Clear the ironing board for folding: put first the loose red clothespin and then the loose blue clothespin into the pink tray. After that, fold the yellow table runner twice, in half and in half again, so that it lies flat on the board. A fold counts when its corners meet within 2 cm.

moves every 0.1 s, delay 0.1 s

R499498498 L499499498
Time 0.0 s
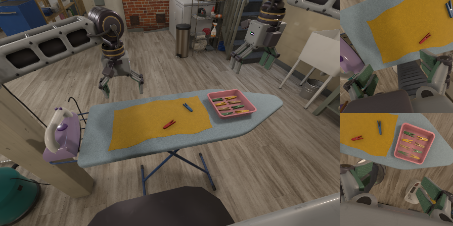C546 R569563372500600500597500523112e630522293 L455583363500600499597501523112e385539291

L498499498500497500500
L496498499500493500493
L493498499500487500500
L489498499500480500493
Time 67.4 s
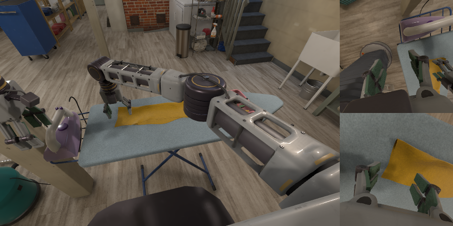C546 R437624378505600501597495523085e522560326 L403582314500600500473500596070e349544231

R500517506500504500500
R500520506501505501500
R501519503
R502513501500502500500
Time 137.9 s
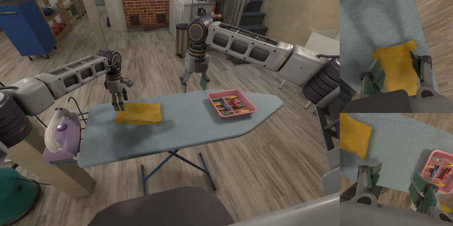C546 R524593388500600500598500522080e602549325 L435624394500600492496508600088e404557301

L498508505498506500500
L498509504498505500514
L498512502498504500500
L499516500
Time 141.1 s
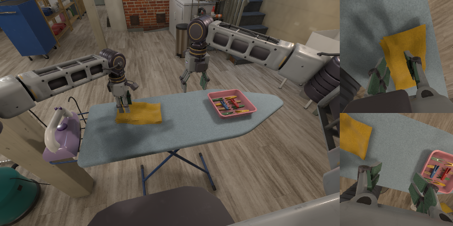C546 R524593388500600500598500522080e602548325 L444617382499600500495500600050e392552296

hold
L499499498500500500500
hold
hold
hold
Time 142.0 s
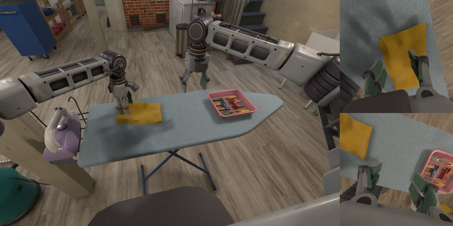C546 R524593388500600500598500522080e602548325 L444620383500600501496499600075e392553296

L501522504501502500500
L500520502501501500500
L500517500
L499514499
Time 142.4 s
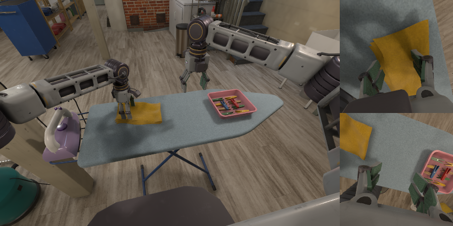C546 R524593388500600500597500522080e602548325 L445631386500600502498498600080e395558297

L500510498
L500507499
L500504499
L499502499500500500504
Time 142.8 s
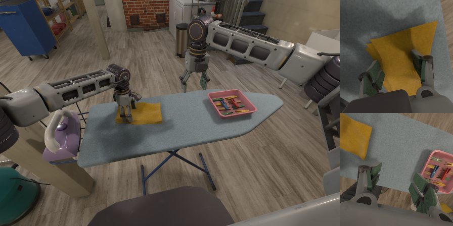C546 R524593388500600500598500522080e602548325 L445634386500600502498498600080e395560297

hold
L499501500500500500504
L499501501
L499500501500500500504
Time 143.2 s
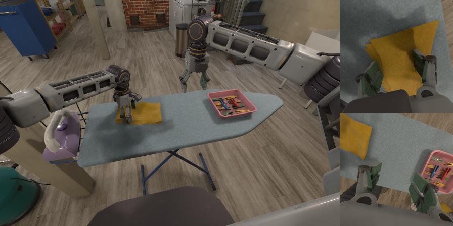C546 R524593388500600500598500522080e602548325 L445635386500600502498498600087e396560297

L499500501
L500500501500500500503
L500501501
L500501501
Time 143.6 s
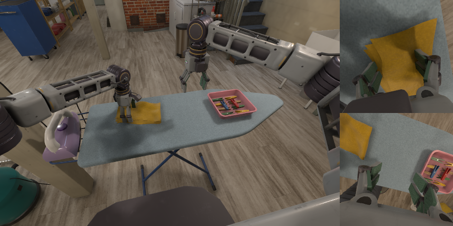C546 R524593388500600500598500522080e602548325 L445635387500600502498498600095e396560298

L499500501
L499500501
hold
L500498499500500500503
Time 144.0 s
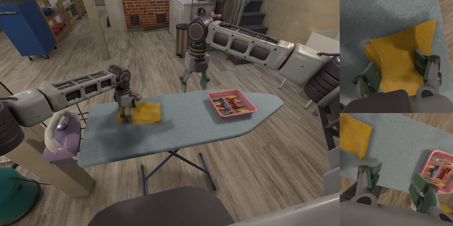C546 R524593388500600500597500522080e602548325 L445636388500600502498498600094e397561298

L500493499
L500487499500500500495
L501481496
L503477493500500500487
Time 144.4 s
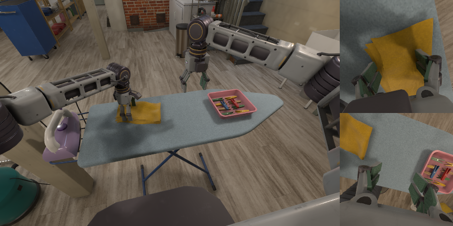C546 R524593388500600500598500522080e602548325 L445633388500600502498498600093e397560298

L505473490
L506472488500500500494
L505477488
L504483491
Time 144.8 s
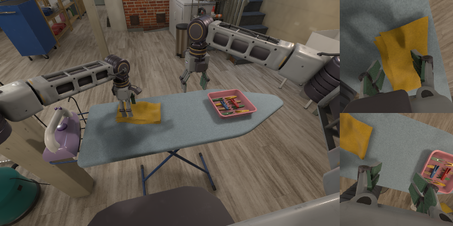C546 R524593388500600500598500522080e602548325 L448622384500600503498497600080e393554297

L502491494
hold
hold
hold
L495500501500499500490
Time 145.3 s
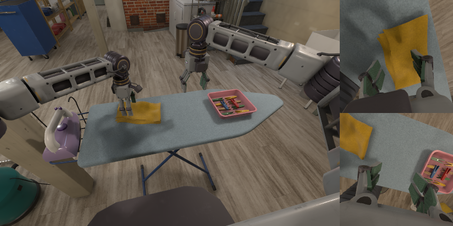C546 R524593388500600500598500522080e602548325 L448620382500600502499498600080e393553296

L491502504500499500471
L486504507499498500500
L482506508499497500466
L480507509499496500500
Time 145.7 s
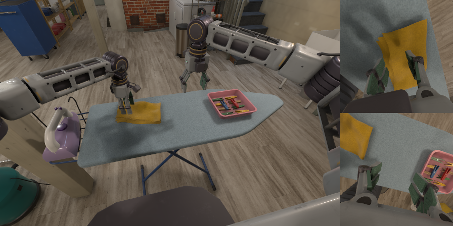C546 R524593388500600500598500522080e602548325 L445621385500600501497499600051e393554297

L481508509500497500483
L486510507500498500500
L491513504
L495516501500499500500
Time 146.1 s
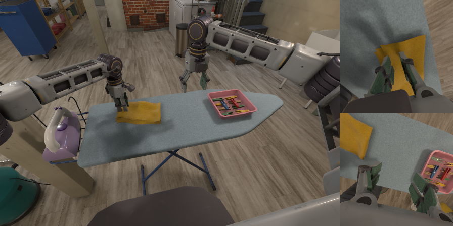C546 R524593388500600500598500522080e602548325 L438625389500600500492500600025e394556297

L498516499
L500512498
L500507498
L500503495
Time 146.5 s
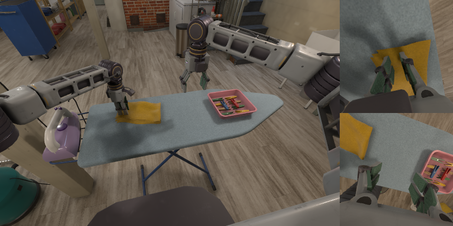C546 R524593388500600500598500522080e602548325 L437632389500600500492500600025e396559297

L501500492
L502499489
L503499487
L504499487
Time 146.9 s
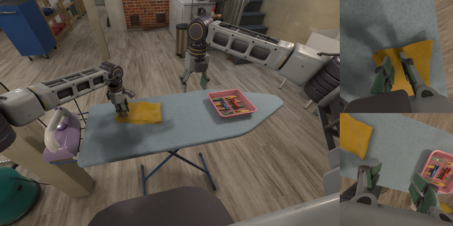C546 R524593388500600500598500522080e602548325 L438633387500600500492500600025e393559296

L503499488
L504499488
L503499488
L503499489
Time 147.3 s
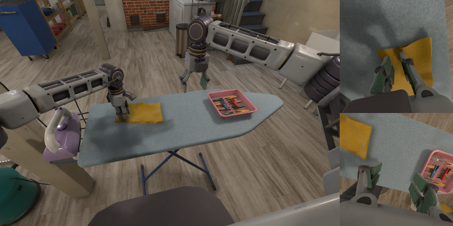C546 R524593388500600500598500522080e602548325 L439633383500600500491500600025e390559295

L502498491
L501495494
L500490497500500500507
L498484501
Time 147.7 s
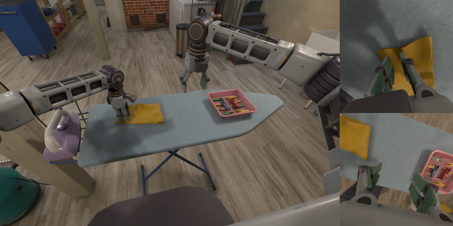C546 R524593388500600500598500522080e602548325 L440632379500600500492500600025e388559293

L496479503500499500526
L494478506500498500500
L492479509500498500530
L490480511500498500500
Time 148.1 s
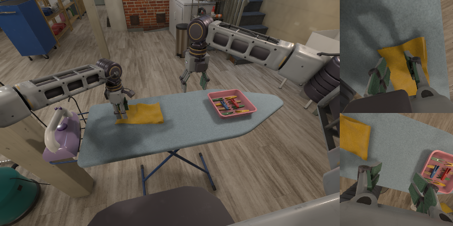C546 R524593388500600500598500522080e602548325 L439625381500600500490500600052e388556293

L490480511500498500520
L492483508500498500500
L494487505500498500500
L497493502
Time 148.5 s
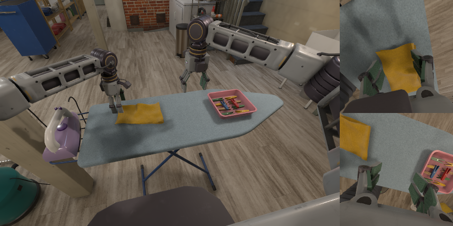C546 R524593388500600500597500522080e602548325 L435617386500600500487500599080e390553295

hold
hold
L499498499
L499499498500500500504
L499504495
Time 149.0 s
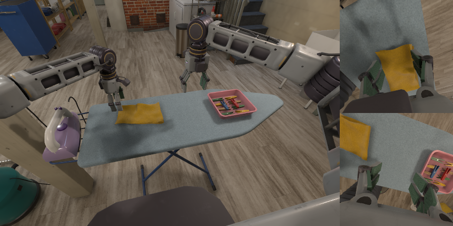C546 R524593388500600500598500522080e602548325 L434616387500600500486500599080e390552295

L498510491501500500511
L497517488502500500500
L496522485502500500505
L496524485
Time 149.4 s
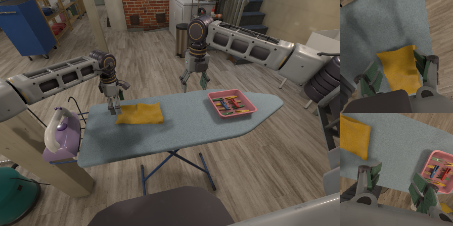C546 R524593388500600500598500522080e602548325 L434620384500600501486499599091e387554293

L497522488501500500500
L499520493
L499517496
L500513498
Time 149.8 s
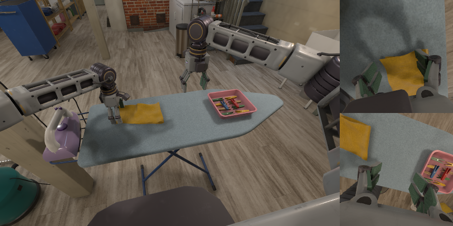C546 R524593388500600500598500522080e602548325 L433632379499600503486497599096e384559290

L500509499
L500505499
L499501500500500500494
hold
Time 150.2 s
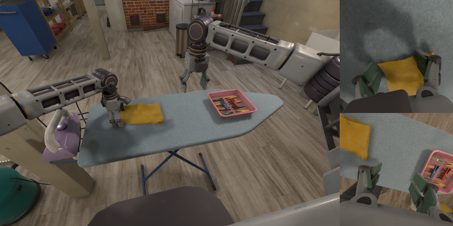C546 R524593388500600500597500522080e602548325 L433636379499600502486498599096e384560291

L499497501501500500488
L500497501
L500498501499500500496
L499497502497500500500
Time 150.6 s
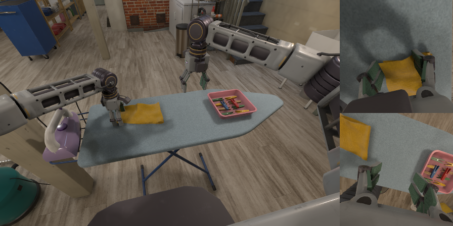C546 R524593388500600500597500522080e602548325 L433635380499600503486497599084e384560291

L499496502495500499497
L499496502493500499500
L499496501492500499495
L500496501493500499500
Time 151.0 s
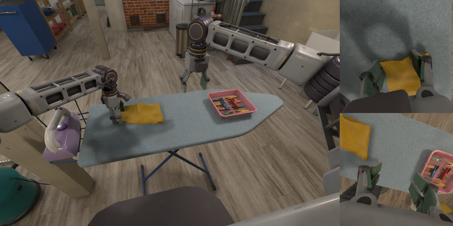C546 R524593388500600500598500522080e602548325 L432634382501600497486503599077e388560293

L499497501494500500493
L499497502496500500500
L499498502497500500493
L499498502
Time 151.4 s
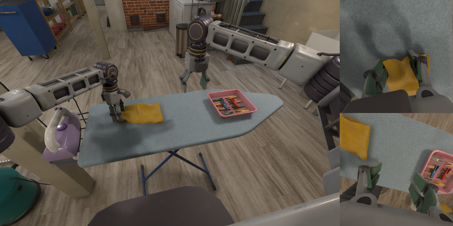C546 R524593388500600500597500522080e602548325 L432633383502599489486511598066e394560296

L499499501
L499500500503500501500
L499500499507500501500
L500501498509500501500
